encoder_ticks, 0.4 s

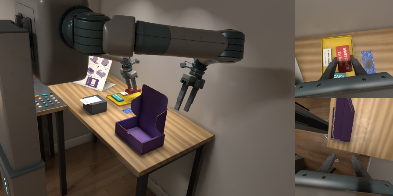R joints 90 35 -112 89 107 -80 -39, 567 -222 242, -34 0 -94, 94 -1 -34, 66. L joints 49 42 -65 76 50 -62 38, 723 366 81, 34 1 -94, 5 -100 0, 53. Torso joints 926. Base. Camera -283 -891 766, 62 67 -42, 76 -64 10
3075,2443,778,3063,3261,1133,1602,66,2605,2525,1303,2917,2617,1342,2476,53,926,0,0,2048

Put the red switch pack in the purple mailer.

3076,2444,778,3066,3260,1133,1604,66,2549,2585,1305,3131,2547,1273,2621,52,926,0,0,2048
